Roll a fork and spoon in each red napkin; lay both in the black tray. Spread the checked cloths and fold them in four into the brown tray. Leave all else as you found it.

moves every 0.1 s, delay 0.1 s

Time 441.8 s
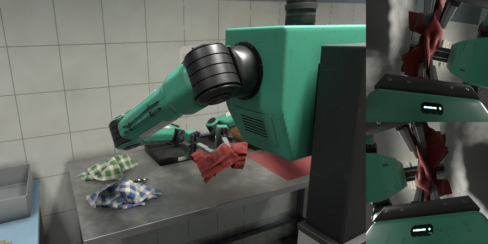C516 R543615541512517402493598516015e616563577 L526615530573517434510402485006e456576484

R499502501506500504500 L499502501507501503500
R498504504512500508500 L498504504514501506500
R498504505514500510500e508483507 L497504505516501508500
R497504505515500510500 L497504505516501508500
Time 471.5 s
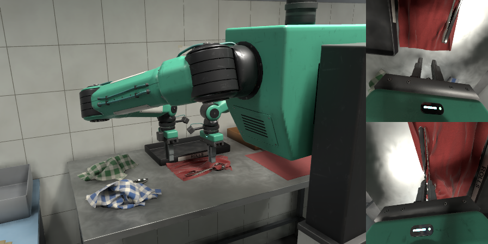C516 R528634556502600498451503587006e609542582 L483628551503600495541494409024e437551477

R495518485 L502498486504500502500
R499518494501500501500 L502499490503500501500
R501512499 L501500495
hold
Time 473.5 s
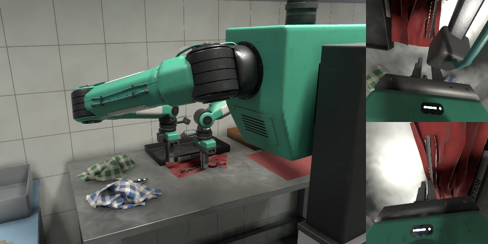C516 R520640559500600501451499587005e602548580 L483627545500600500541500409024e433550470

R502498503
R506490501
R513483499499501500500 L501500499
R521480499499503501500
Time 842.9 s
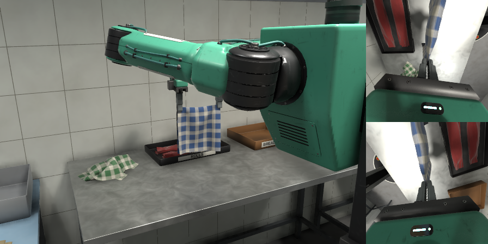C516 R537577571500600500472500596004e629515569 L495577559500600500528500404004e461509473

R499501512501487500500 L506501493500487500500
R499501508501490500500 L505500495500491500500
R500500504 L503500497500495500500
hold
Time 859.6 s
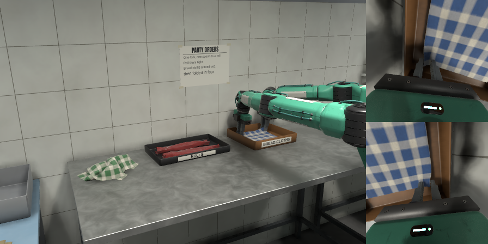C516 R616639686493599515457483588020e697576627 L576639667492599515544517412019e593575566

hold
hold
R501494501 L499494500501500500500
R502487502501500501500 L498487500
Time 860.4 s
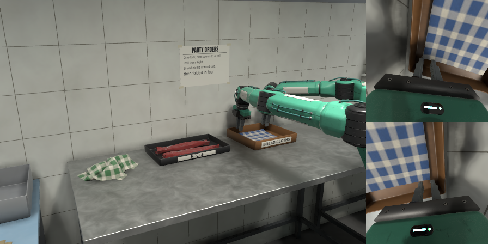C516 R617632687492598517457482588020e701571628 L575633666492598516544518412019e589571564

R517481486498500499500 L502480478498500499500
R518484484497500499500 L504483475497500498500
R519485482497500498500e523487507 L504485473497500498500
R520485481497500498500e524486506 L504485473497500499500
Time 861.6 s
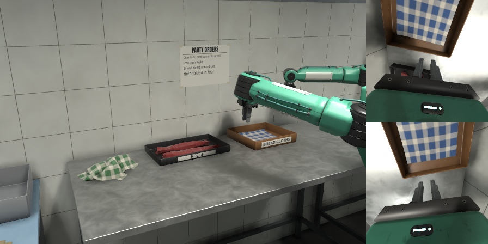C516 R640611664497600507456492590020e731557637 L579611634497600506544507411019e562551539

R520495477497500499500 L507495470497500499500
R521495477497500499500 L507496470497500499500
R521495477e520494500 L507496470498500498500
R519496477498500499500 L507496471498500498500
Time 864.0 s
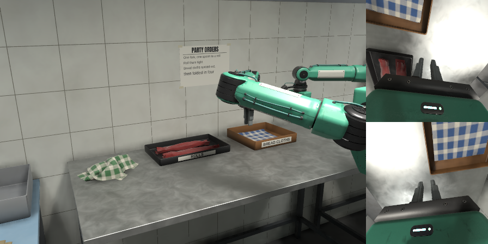C516 R645607640500600500456500590020e738555631 L573608605500600500544500410019e542548517

B500549500
B499554500
B499559500
B499562500
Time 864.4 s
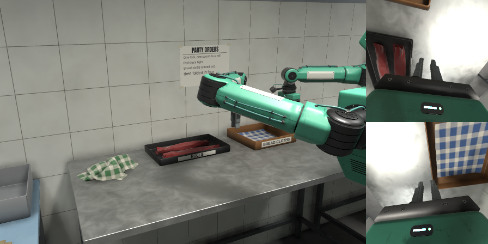C516 R630607631500600500456500590020e720555621 L558608596500600500544500410019e524548507

B499565500
B499568500
B499570500
B499571500
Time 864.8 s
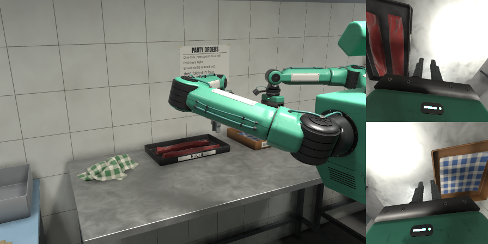C516 R603607615500600500456500590020e695555606 L531608580500600500544500410019e499548492

B499572500
B500572500
B500572501
B499573501
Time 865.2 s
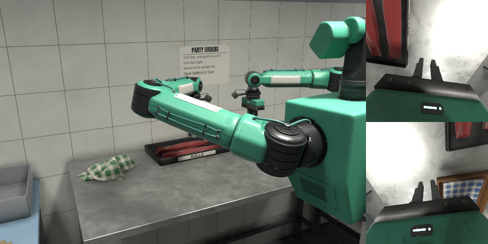C516 R579607601500600500456500590020e668555590 L507608566500600500544500410019e472548476

B499571500
L501500499 B499569500
B499565500
B499562500
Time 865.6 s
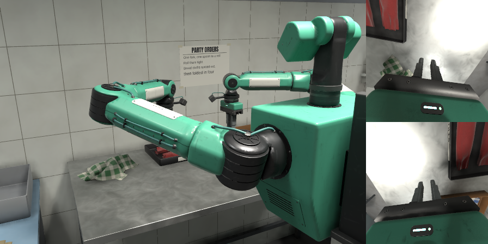C516 R549607583500600500456500590020e642555575 L477608548500600500545500410019e446548460

B500557500
B500554500
B499548500
B499544500
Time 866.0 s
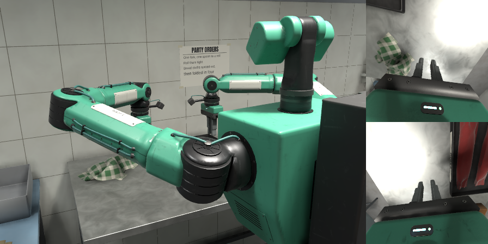C516 R527607570500600500456500590020e620555562 L455608535500600500545500410019e424548448

B499538500
B500532500
B500526500
B500519500
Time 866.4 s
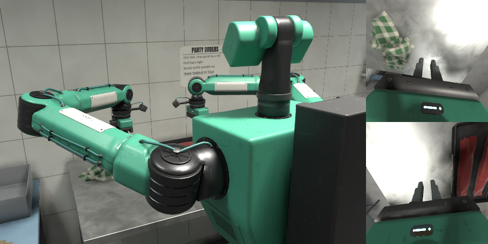C516 R513607561500600500456500590020e605555553 L441608526500600500545500410019e409548439

B500512500
hold
hold
hold
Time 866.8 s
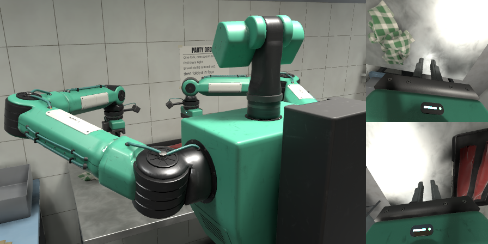C516 R508607558500600500456500590020e600555550 L436608523500600500545500410019e404548436

hold
hold
R492502497500502500512 L494502502500500500512
R483504494500505500500 L488504505500499500500
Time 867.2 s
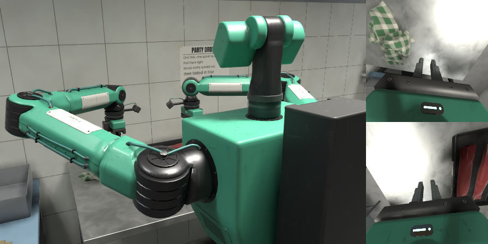C516 R508607559500600500456500590020e600555550 L436608524500600500545500410019e404548436

R472507491500508500500 L480507509500498500500
R464509489500510500500 L474509511500498500500
R461509488501510500500e460502496 L472509513500498500500
R460509487501511500500e461501494 L472509513501497500500
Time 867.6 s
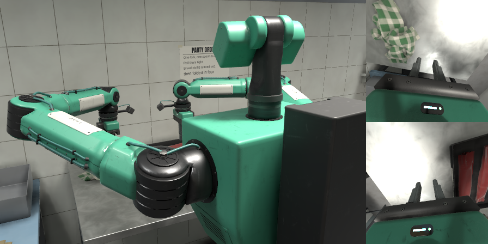C516 R497609556500600500466500594032e589556550 L428610528500600499546500411031e404551437

R462509488500511500500e461501492 L473509512501497500500
R461510488500511500500 L473509513
R461510489501511501500 L473510513500498500500
R462511489501511501500 L474511513500497501500e507505513
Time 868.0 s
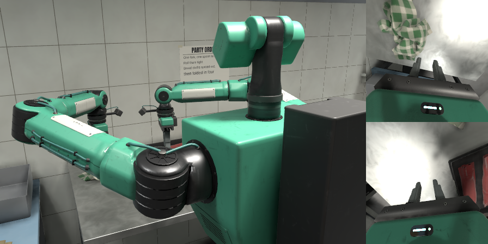C516 R482613552501600500480500598032e571557547 L417613533500600500549500413031e406555441

R463512489500511501500 L475512513501497501500
R463514490500510500500 L476513514
R463516490500510500500 L476516514500498500500
R464518491501510501500e462508480 L477518514
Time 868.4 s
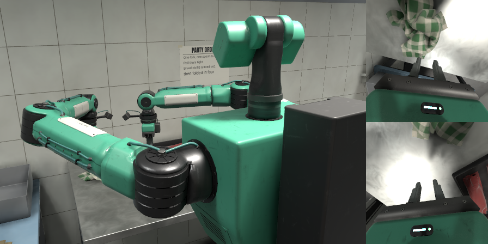C516 R463618547500600500498500600032e555560541 L405619540500600500553500415031e408558446

R465519492501510501500 L479520514500498501500
R465519492501510501500 L480520514501498501500
R465521493500510501500 L479520515501498501500
R466520494500510500500 L479520515500498500500
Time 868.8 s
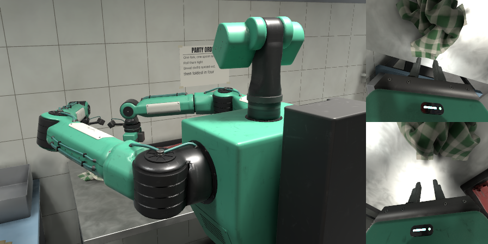C516 R447627544500600500513500599032e538565532 L395627546500600500555500416031e414565455

R473516494500508500500 L484516512
R481512495501506501500 L490512508500499501500
R491507498 L495506504
hold
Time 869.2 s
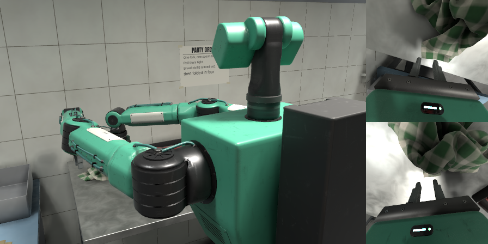C516 R434634542500600500526500597032e524572520 L387635551501600500557499418031e426573467

hold
R502500499500500500500
hold
hold
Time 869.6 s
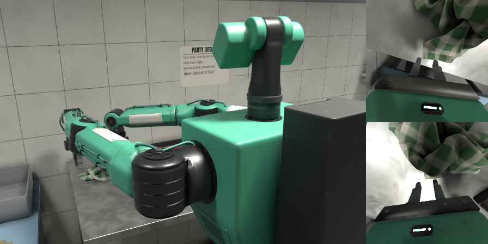C516 R433634542500600500526500597032e523573519 L387635552500600500557500418031e429574469

R501500500 L502499498
L503499498
hold
hold
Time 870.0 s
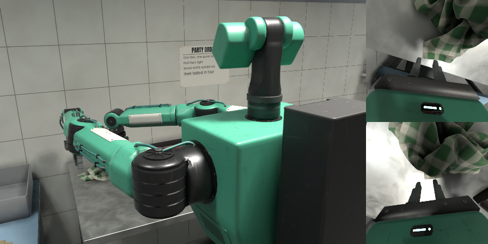C516 R433634542500600500526500596032e523573519 L387635552500600500557500418031e427574468

R502500500
hold
R502501500500502500497 L502501498
R502503499500504500500 L502504498500499500500
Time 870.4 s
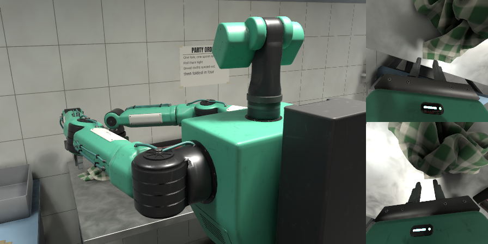C516 R434634542500600500527500596032e523573519 L387635552500600500557500418031e427574468

R503507499500508500500 L501507499500498500500
R504510500500511500500 L502510500500497500500
R504512500500512500500 L502510500500496500500
R503512500500511500500e502503500 L502511499500497500500
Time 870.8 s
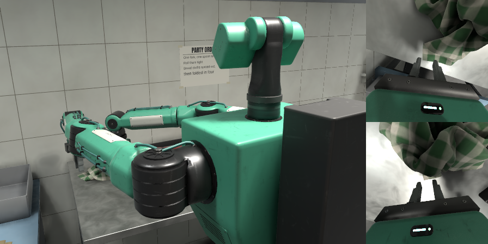C516 R435637543500600500539500592029e524574520 L387638552500600500560500420031e428575469

R502511499500508500500 L501512498501498500500e502505503
R502511499 L501512498e502504503
R501510499 L501509498
R501509500 L502509499
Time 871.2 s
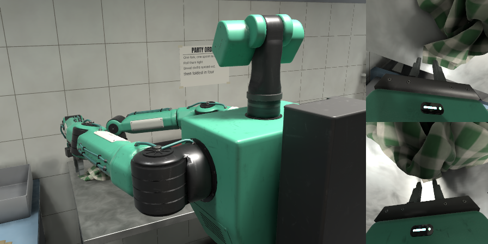C516 R435642542500600500547500588029e524575520 L387643552501600500562500421031e430577469

R501505500 L501505499
hold
hold
hold
R501501499500500500497 L502502499500500500497
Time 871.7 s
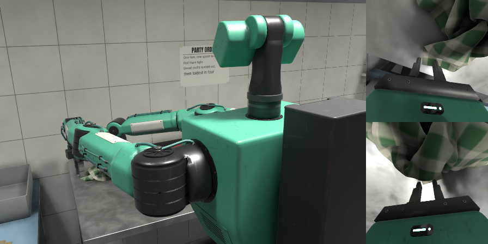C516 R435644542500600500547500588029e524576519 L387644552500600501562500422031e430579470

R501501499500500500496
L501502499500500501497
R501501500500500500497
L501502499500500500497
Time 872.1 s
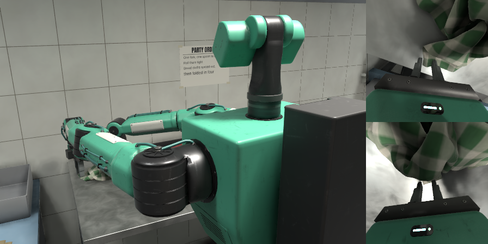C516 R435644542500600500547500588025e524576519 L387644552500600500562500422026e431579470

R501501499500500500497
L502502499500500500497
R501501499500500501497
L501502498500500500497
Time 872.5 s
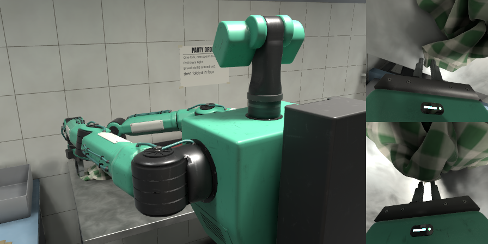C516 R435644542500600500547500588019e524576519 L387644552500600500562500422020e432579471

R501501500500500500497
L501502498500500501497
R501501499500500500497
L501502499500500500497
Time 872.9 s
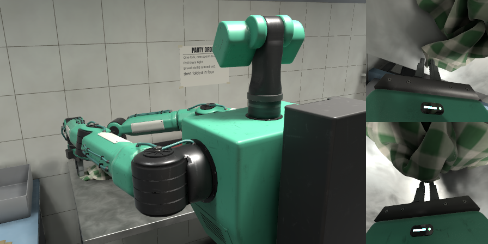C516 R435644542500600500547500588013e524576520 L387644552500600500562500422014e431579471

R501501500500500500497
L502502499500500500497
R500502499500500500497
L502502498501500500497
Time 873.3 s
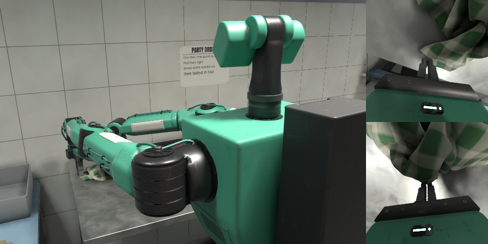C516 R435644543500600500547500588004e524576520 L387644552500600500562500422006e433580472

hold
R501501499
hold
R501502500500500500508 L501502499
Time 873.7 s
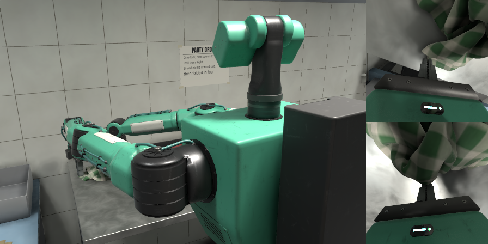C516 R435644542500600500547500588002e524576520 L387644552500600501562500422002e430579469

L501502499500500500508
hold
hold
hold
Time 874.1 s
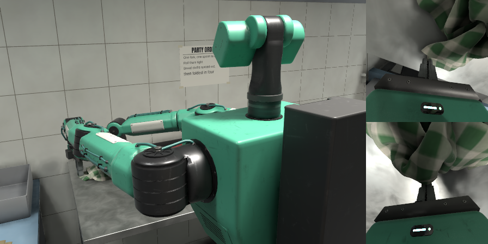C516 R435644542500600500547500588002e524576519 L387644552500600500562500422003e431579470

hold
hold
R501501500500500500506 L501502499500501500506
hold
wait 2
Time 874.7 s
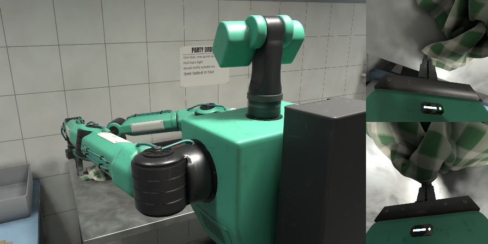C516 R435644542500600501547499588002e524576519 L387644552500600500562500421003e432580471

hold
R503495498500498500500 L502496497
R506489497500495500500 L503489497
R510481497500492500500 L505480495
R514475497499489500500 L508475494500501500500
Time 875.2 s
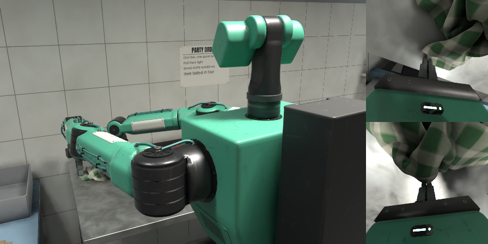C516 R436642542500600501544499590002e526575521 L387642552500600500562500421003e428577468

R517474497499488502500 L509474493501502499500
R519477497500488503500 L510476493502502498500
R522479499500487503500 L511478491502503497500
R523480499500487503500 L512479490502503497500e485484484
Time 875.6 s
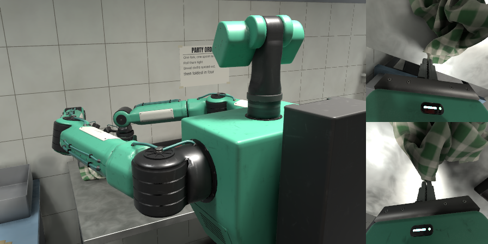C516 R442631541498600500529500596002e535568530 L390632550501600502560500420003e419570460

R524481499500487503500 L513480491502503497500
R524481499499487504500 L513481491502503497500
R524481499499488504500 L513481491502503496500
R524481499500488503500 L512481490502503496500
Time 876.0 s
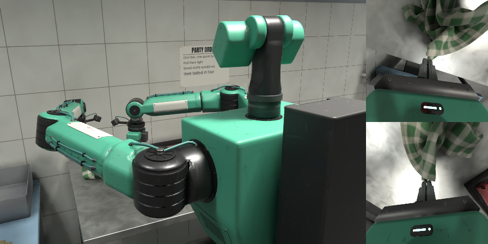C516 R452622540492600500509501600002e549563539 L395623546506600504556500417003e412563452

R524481499500487503500 L513480491502503497500
R524481499500487503500e528491511 L513480490502503497500
R524481499500488503500e528489509 L513481490502503497500
R523482498500488503500 L512481491502503497500
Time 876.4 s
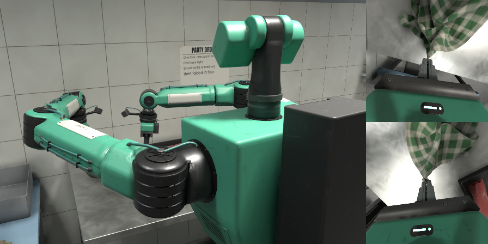C516 R461615540488599498492501600002e562559544 L400616543510599507553500415003e408560446

R519485498499490503500 L510484493501502497500e497493493
R514490499499493502500 L507489495501501498500e498493496
R508495500500496501500 L504495497
L501499498500501500500
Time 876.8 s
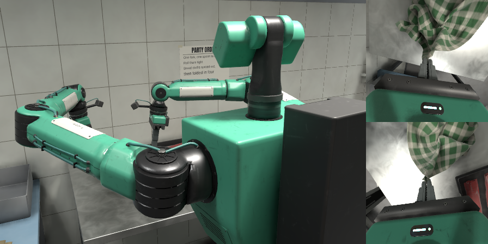C516 R470607540483598496476500597002e571556547 L404607539515598509550500413003e405556441

hold
hold
hold
hold
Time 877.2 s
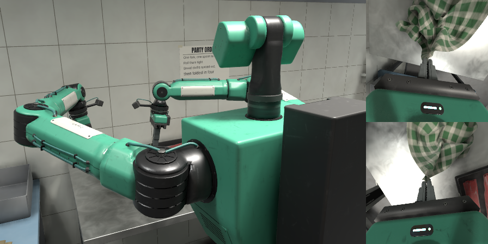C516 R470607540483598496475500597002e572556547 L404607539515598509549500413003e405556441

L501501500
hold
R501500499
hold
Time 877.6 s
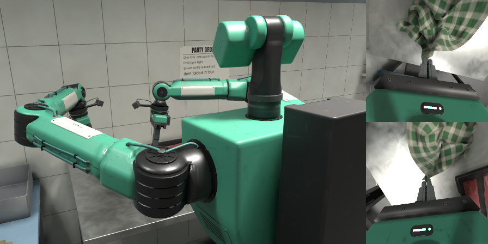C516 R470607540483598496475500597002e572556547 L404607539515598509549500413003e406556441

hold
hold
hold
hold
L501501499
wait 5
R501499499 L500498499
R501494499e499495500 L500493499e501494501
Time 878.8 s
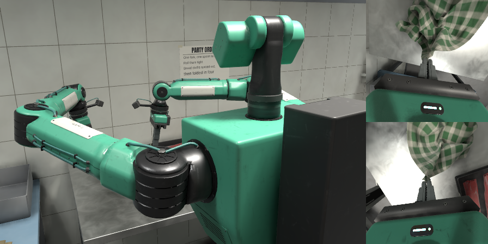C516 R470607540483598496475500597002e572556547 L404608539515598509549500413003e405556441

R501487499e499488500 L501487499e501487501
R501481499e499482500 L502481499e501482502
R501477499e499479500 L501477499e501479502
R500474499e499476499 L501474499e501477502
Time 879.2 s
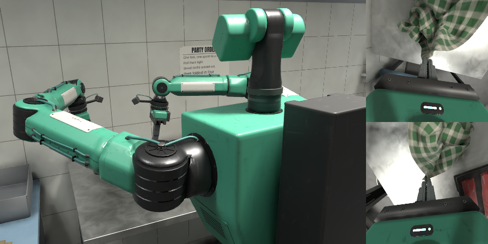C516 R470603540483599496475500597002e572551547 L404603539515598509549500413003e405551441

R500476499e499478499 L501476499e501478502
R501481499e499482500 L501481499e501481502
R501482500e500482500 L501482500e501481502
R501481500e500480500 L501481500e501481502
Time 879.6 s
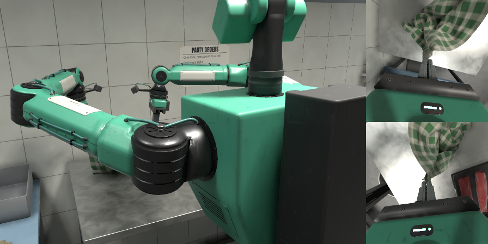C516 R470592539483599496475500597002e572542547 L404593539515598509549500413003e406542441

R501479499e499479500 L501479499e501480501
R501479499e499480500 L501479498e501480501
R501482499e499482500 L501482499e501481501
R501483499e499482500 L501483500e501482502
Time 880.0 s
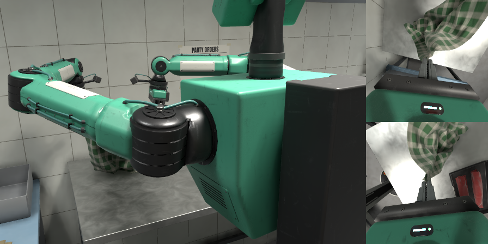C516 R470582540483598496475500597002e572533547 L404583539515598509549500413003e406533441

R501481499e499480500 L501481500e501480502
R501479499e499479500 L501479499e501479501
R501479499e499479500 L501479498e501479501
R501481499e499481500 L501480499e501481501
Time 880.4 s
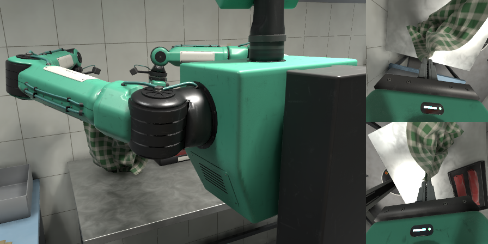C516 R470573540483599496475500597002e572524547 L404574539515598509549500413003e406524442

R501485499e499483500 L501484499e500483501
R501491500e499487500 L501490499e500487501
R501497500
R501500499
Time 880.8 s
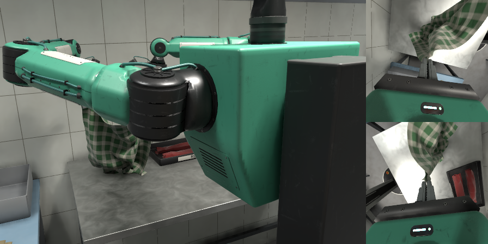C516 R470567540483598496475500597002e572516547 L404567539515598509549500413003e405517441

hold
hold
hold
hold
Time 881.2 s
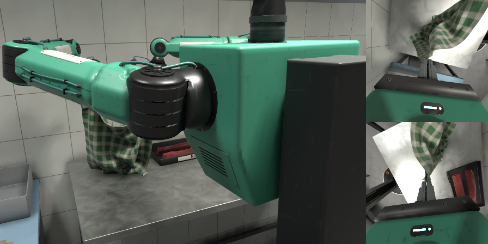C516 R470567540483598496475500597002e572516547 L404568539515598509549500413003e405517441

hold
hold
hold
hold
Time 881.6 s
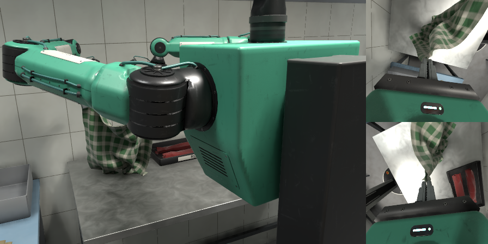C516 R470567540483598496475500597002e572516547 L404567539515598509549500413003e405516441

R506496500499499502500 L505495496501500498500
R512490500498498504500 L509490492502500496500
R519484501497497507500 L514484488504501494500
R523480501497497509500 L518479485505501492500
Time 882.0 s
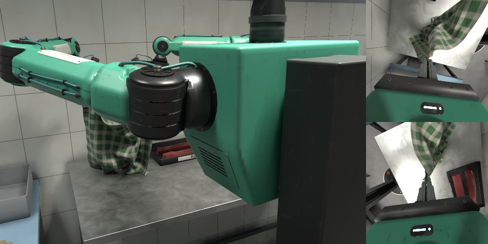C516 R472565540481598494473500596002e576516548 L406566538518598510549500413003e404516439

R525479502497497509500 L519478483505501491500
R525478502497496509500 L519478483505501491500e490498479
R525478502496496509500 L518478484505501491500e492495481
R525479501496497509500 L519477483504501491500e493498481
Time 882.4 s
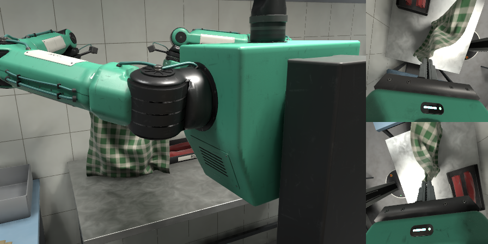C516 R483555541468594489469500595002e592517551 L413556531530594517548500412003e399516429

R526480500496497510500 L520479482504501491500e493501481
R526481499496496509500 L520481481505501491500
R527484496496497508500 L521483480504501491500
R527486493496498507500e534504496 L522486478503501492500
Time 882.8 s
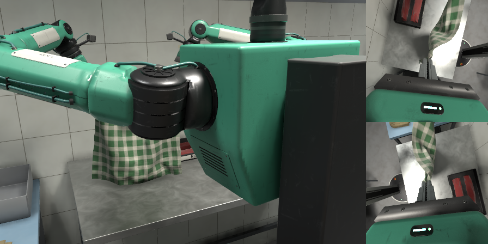C516 R494546541455588482464500593002e608520551 L421547524542588523547500412003e396515419

R528488490495499506500 L523489476502501493500
R529490489495499506500 L524490474501501493500
R529492488495499506500 L525491473501501492500e495504478
R529492488495499506500 L525492474502501492500e496502478
